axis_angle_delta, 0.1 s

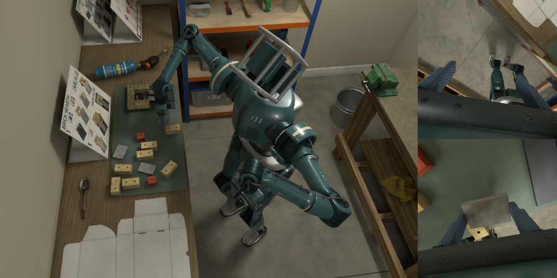R 288 -428 78, 0 0 -100, -62 -78 0, 77. L 353 297 377, 0 0 -100, 0 -100 0, 110. Base. Camera 777 664 1478, -35 -48 -80, -83 56 2

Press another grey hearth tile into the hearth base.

right position: -2.7 -6.1 0.0; rotation: -0.11 0.06 0.99 4.0; gripper: 6.7
left position: 0.0 0.0 0.0
base: 0.0 0.0 0.0
